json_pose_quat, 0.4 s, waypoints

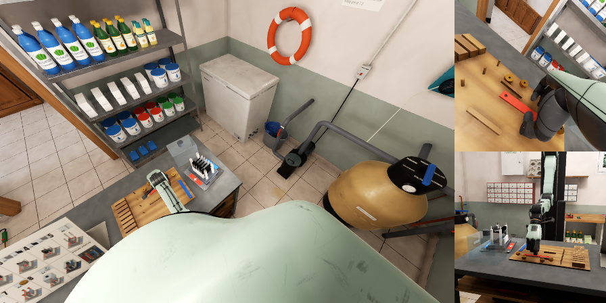R 660 15 26, 0 0 -100, 100 5 0, 17, tips 22 31 129, 23 81 130, 8 53 89, -13 48 80. Base. Camera 83 -49 940, 43 -39 -82, -67 -74 0
{"arm": {"position": [0.660, 0.015, 0.026], "rotation": [0.001, 0.691, 0.723, 0.001], "gripper": 0.017, "thumb": [0.022, 0.031, 0.129], "index": [0.023, 0.081, 0.130], "middle": [0.008, 0.053, 0.089], "ring": [-0.013, 0.048, 0.080]}, "base": [0.000, 0.000, 0.000]}

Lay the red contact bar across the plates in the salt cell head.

{"arm": {"position": [0.661, 0.024, 0.029], "rotation": [0.000, 0.691, 0.723, 0.000], "middle": [0.008, 0.053, 0.090]}}
